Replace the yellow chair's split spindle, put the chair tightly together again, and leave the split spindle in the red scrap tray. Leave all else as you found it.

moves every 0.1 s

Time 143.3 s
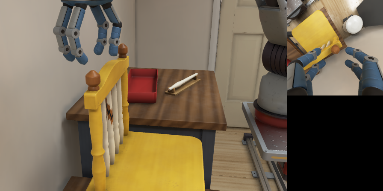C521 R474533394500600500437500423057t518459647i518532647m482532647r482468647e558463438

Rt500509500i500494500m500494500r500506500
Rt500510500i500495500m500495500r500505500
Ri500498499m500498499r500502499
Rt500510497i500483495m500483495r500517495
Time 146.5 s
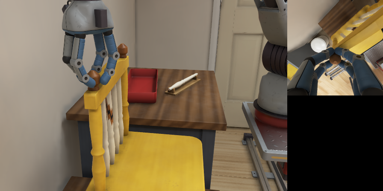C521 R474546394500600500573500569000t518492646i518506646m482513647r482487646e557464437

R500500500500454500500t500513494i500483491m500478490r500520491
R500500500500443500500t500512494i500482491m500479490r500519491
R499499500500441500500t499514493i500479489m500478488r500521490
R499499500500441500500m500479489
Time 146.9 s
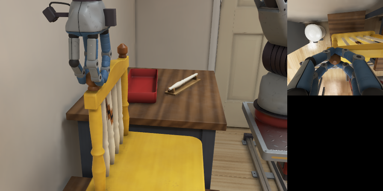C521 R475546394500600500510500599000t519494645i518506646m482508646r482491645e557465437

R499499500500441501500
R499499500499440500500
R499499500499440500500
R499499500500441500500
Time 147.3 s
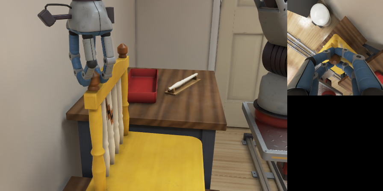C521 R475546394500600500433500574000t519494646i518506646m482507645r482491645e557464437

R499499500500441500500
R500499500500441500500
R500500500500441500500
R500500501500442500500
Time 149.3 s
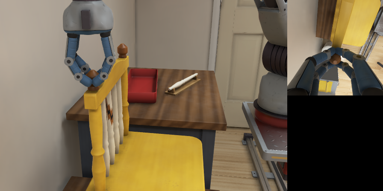C521 R475546394500600501600500508000t519495645i518506646m482507645r482492645e557464437

Rt499493500i500503499m500504500r500497500
Rt499485501i500513500m500513501r500488501
Rt499484502i500515501m500514501r500487502
Rt499489502i500514502m500513502r500487502
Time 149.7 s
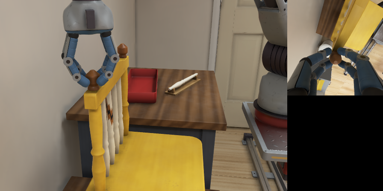C521 R474546394500600500596500527018t519482646i518516646m482517646r482483646e557464437

Rt500497501i500506501m500506501r500495501
Ri500501500m500501500r500499500
Ri500498500m500499500
R501500499m500498500r500501500
Rt500501499r500501500
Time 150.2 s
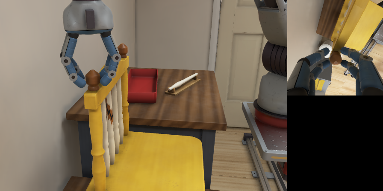C521 R474546394500600500597500526026t519479647i518521647m482521647r482479647e557464438

R500500499
hold
hold
R500500500500504500500
R500500500500523500500
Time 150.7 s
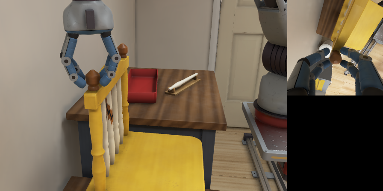C521 R474546393500600500597500524025t519480646i518520647m482520647r482479647e557464437

R500500500501544500500
R500500500500556500500
R500500500500558500500
R500500500500559499500
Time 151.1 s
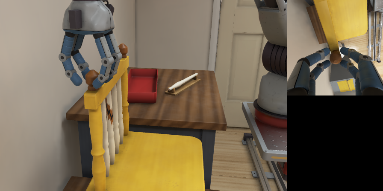C521 R474546394499600500590501455025t519480646i518520647m482520647r482479647e557464437

R500500499500559499500
R500500500500558500500
R501500500500558500500
R500500500500559500500
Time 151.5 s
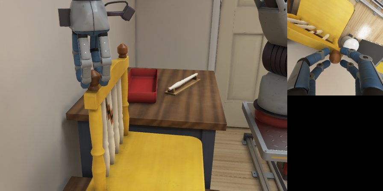C521 R474546393500600500537500407025t519480646i518520647m482520647r482479647e557464437

R500500500500559500500
R500500500500558500500
R500500500500558500500
R500500500500559500500
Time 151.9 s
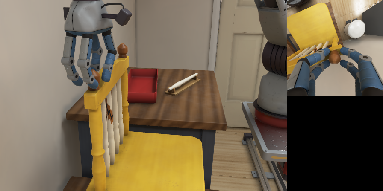C521 R474546393500600500447500415025t519480646i518520647m482520647r482479647e557464437

R500500500500559500500
R500500500500559500500
R500500500500558500500
R500500500500558500500
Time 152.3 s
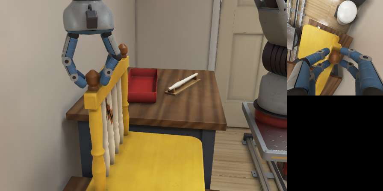C521 R474546393500600500402500483025t519480646i518520647m482520647r482479647e557465437

R500500500500559500500
R500500500500559500500
R500500500500559500500t500501501i500498500m500498500r500502500
R500500500500558500500t500504501i500495500m500494500r500505500
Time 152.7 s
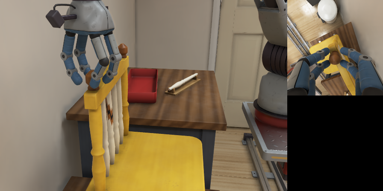C521 R474546393500600500421500562024t519480646i518520647m482520647r482480647e557465437

R500500500500558500500t500505500i500495500r500505500
R500500500500559500500t500506500i500495500m500494500r500505500
R500500500500559500500t500506500i500495500m500494500r500505500
R501500499500558500500t500505500i500495500m500494500r500505500
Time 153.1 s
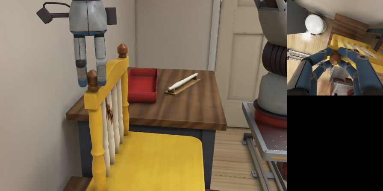C521 R474546393500600500493500600011t519487647i518514647m482514647r482485647e557465437

R501500499500558500500t500506500i500495500m500499500r500505500
R500500499500559500500t500506500i500495500m500500499r500506500
R500500500500555500500t500501500i500499500r500506500
R500500500500535500500t500504498i500494498m500491497r500504498
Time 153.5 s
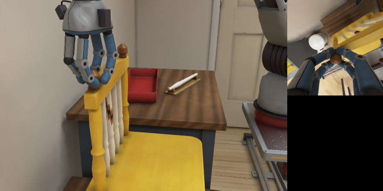C521 R474546393500600500568500574003t519491648i518511647m482514647r482491647e557465437

R501500500500509500500t500510495i500486494m500483494r500512494
R501501500500479500500t500515492i500478489m500476489r500520489
R500500499500455500500t499515492i500477488m500475488r500522488
R500499499500443500500t499512494i500481490m500481491r500518491
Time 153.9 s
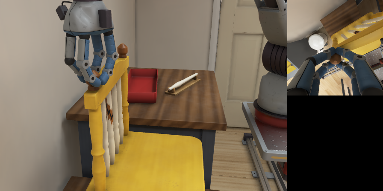C521 R475546393500600500552500585000t520495645i518508646m482507646r482493646e557464437

R500499499500441500500t499512494i500479489m500480490r500519490
R499499499500441500500t499513493i500478488m500479489r500520489
R499499499500441500500
R499499499499441500500
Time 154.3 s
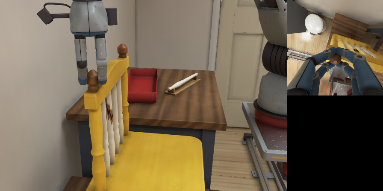C521 R475546393500600501472499596000t520496645i518508646m482507646r482493646e557465437

R499499499499441500500
R499499499499441500500
R499499499500441500500
R499499499500441500500
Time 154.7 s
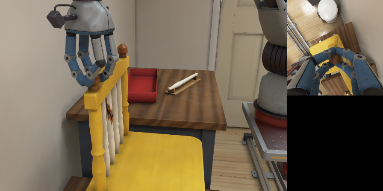C521 R475546394500600501410500544000t520496645i518508646m482506645r482493646e557465437

R499500499499441500500
R499500499499441500500
R500499498499441500500
R500499498500441500500
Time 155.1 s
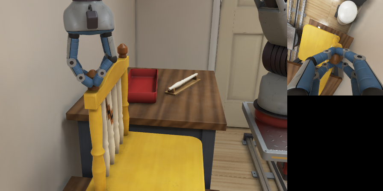C521 R475546394500600500404500472000t520496645i518508646m482506645r482493646e557465437

R500500498500441500500
R500500499500440500500
R500500499499440500500
R500500499499441500500
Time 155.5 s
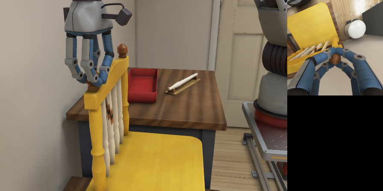C521 R475546393500600500466500406000t520496645i518508646m482505645r482493646e557465437

R500500499500441500500
R500500499500441500500
R500500500500441500500
R500500500500441500500
